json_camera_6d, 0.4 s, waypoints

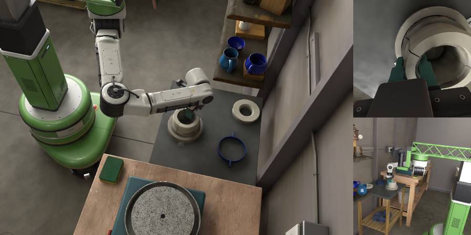R 66 -20 1449, -5 55 83, -57 67 -48, 27. Base. Camera 1266, 5 -54 -84
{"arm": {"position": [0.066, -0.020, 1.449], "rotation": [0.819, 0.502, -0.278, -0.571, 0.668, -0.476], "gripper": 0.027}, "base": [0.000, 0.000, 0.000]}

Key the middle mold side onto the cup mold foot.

{"arm": {"position": [0.066, -0.019, 1.450], "rotation": [0.819, 0.503, -0.277, -0.572, 0.668, -0.476], "gripper": 0.046}, "base": [0.000, 0.000, 0.000]}
